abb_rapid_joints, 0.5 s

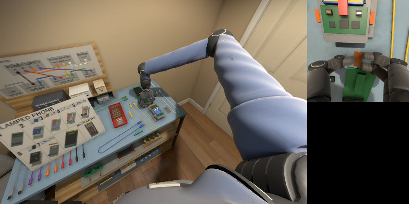R joints 99 28 -118 99 -66 3 56, 771 -131 2, 0 -1 -100, -24 97 -1, 15, tips 0 -19 159, 15 18 160, -15 18 160. Torso joints 677. Base. Head -15 45. Camera 136 -25 694, 68 -17 -71, -25 -97 0
MoveAbsJ [98.6,27.7,-118.3,98.6,-65.5,3.4,55.8], vmax, fine, tool0;
g_MoveTo 14.6;
Set_thumb [0.0,-19.5,158.5];
Set_index [15.2,17.6,159.8];
Set_middle [-15.2,17.7,159.7];
Set_torso [676.5];
Set_base [0.0,0.0,0.0];
Set_head [-14.5,45.2];

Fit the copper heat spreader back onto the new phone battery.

MoveAbsJ [100.4,27.8,-118.5,99.5,-66.0,4.6,56.5], vmax, fine, tool0;
g_MoveTo 0.0;
Set_thumb [0.0,-14.1,156.1];
Set_index [15.2,12.9,158.0];
Set_middle [-15.2,13.4,158.3];
Set_torso [675.1];
Set_base [0.0,0.1,0.0];
